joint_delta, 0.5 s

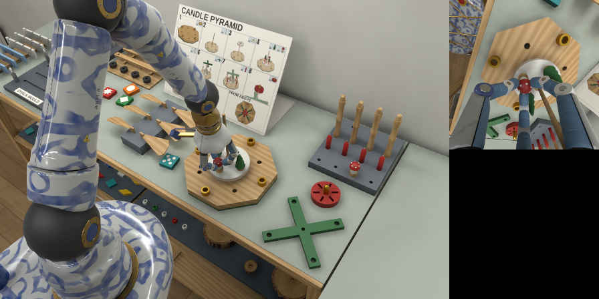R joints -19 34 -17 123 38 19 -30, 475 40 94, 15 5 -99, 99 -1 15, 21, tips 0 -18 146, 18 10 146, -15 8 146. Torso joints 560. Base. Camera -45 -445 879, 52 46 -72, 60 -80 -8

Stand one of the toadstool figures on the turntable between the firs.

R514510516501509485489485t500512494i485491492m515492492 B500500500
